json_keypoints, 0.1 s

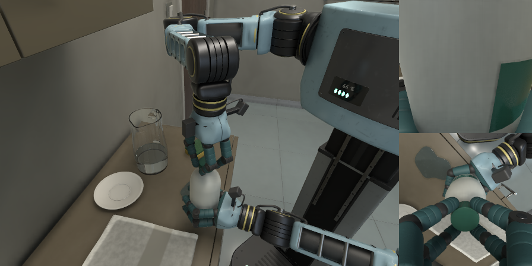R 387 -157 248, 0 0 -100, 7 100 0, 11, tips 19 -15 130, 19 13 130, -19 12 130, -19 -13 130. L 411 -193 107, 54 -84 1, -84 -54 0, 17, tips 19 17 127, 19 -17 127, -19 -18 127, -19 16 127. Camera 606 106 582, -48 -64 -60, -80 59 1
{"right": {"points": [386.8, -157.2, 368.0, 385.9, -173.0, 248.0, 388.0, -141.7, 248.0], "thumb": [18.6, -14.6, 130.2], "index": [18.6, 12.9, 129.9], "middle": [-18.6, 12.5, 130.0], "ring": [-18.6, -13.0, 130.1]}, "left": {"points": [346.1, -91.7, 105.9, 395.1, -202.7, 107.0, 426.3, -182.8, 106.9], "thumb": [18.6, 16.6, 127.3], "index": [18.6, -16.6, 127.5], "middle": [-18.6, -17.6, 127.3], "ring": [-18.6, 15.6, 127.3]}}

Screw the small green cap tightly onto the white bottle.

{"right": {"points": [386.2, -156.9, 367.3, 391.9, -175.5, 247.3, 380.8, -138.4, 247.3], "thumb": [18.6, -19.6, 130.2], "index": [18.6, 16.9, 129.9], "middle": [-18.6, 17.4, 130.0], "ring": [-18.6, -17.0, 130.1]}, "left": {"points": [346.4, -91.7, 107.3, 401.7, -198.8, 107.3, 420.6, -186.7, 107.3], "thumb": [18.6, -5.7, 117.6], "index": [18.6, 19.9, 103.8], "middle": [-18.6, 16.0, 107.7], "ring": [-18.6, -17.4, 109.3]}}
